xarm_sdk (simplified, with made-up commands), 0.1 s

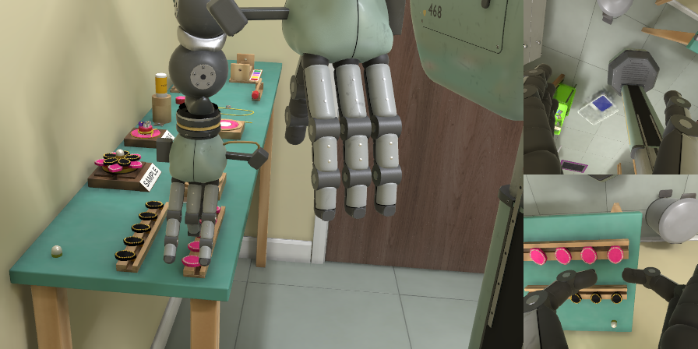R 455 -74 73, -1 -4 -100, 29 96 -5, 26, tips 0 -24 129, 23 102 130, 0 20 130, -23 102 130. L 404 270 311, 0 0 -100, 0 -100 0, 126, tips 0 76 145, 23 -74 147, 0 -74 147, -23 -74 147. Base. Camera 570 704 488, -24 -89 -39, -97 24 4
right.set_servo_cartesian([454.7, -74.2, 73.4, -177.4, 0.2, 163.2])
right.set_gripper_position(177)
right.move_thumb(0.0, -24.1, 128.9)
right.move_index(23.0, 102.2, 129.6)
right.move_middle(0.0, 19.8, 129.7)
right.move_ring(-23.0, 102.2, 129.6)
left.set_servo_cartesian([404.4, 270.2, 310.7, 179.9, 0.1, 0.0])
left.set_gripper_position(850)
left.move_thumb(0.0, 75.8, 144.9)
left.move_index(23.0, -74.1, 146.5)
left.move_middle(0.0, -74.1, 146.5)
left.move_ring(-23.0, -74.1, 146.5)
base.move(0.0, 0.0, 0.0)

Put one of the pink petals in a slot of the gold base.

right.set_servo_cartesian([459.5, -71.8, 54.6, -177.7, 0.6, 162.2])
right.set_gripper_position(176)
right.move_thumb(0.0, -22.8, 128.5)
right.move_index(23.0, 102.8, 129.9)
right.move_middle(0.0, 21.3, 130.7)
right.move_ring(-23.0, 102.8, 129.9)
left.set_servo_cartesian([404.4, 270.1, 310.6, 180.0, 0.1, 0.0])
base.move(0.1, 0.1, 0.0)
